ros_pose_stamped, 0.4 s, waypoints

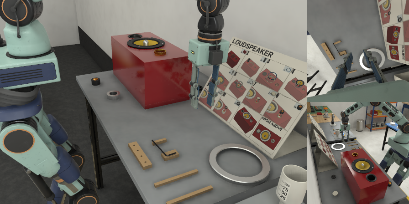R 470 -376 166, -1 -1 -100, 100 -9 -1, 42. Base. Camera 16 -979 549, 38 80 -47, 90 -43 0
pose: {position: {x: 0.4696, y: -0.3759, z: 0.1656}, orientation: {x: -0.738, y: -0.675, z: 0.006, w: 0.002}}
gripper: {position: 0.0423}
base: {forward: 0.0000, left: 0.0000, turn_left: 0.000}

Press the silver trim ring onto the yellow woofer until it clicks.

pose: {position: {x: 0.4425, y: -0.5050, z: 0.0712}, orientation: {x: -0.717, y: -0.697, z: 0.007, w: 0.001}}
base: {forward: -0.0001, left: -0.0001, turn_left: 0.000}
